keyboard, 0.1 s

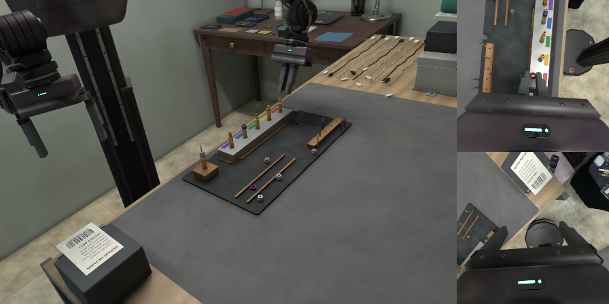R -349 319 594, 12 99 -13, -98 10 -15, 110. L 109 427 968, -31 88 -36, -75 0 66, 12. Base. Camera 539, -7 54 84, 99 13 0

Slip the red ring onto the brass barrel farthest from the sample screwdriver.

L> a1 f4 w10 k2 j2 x12
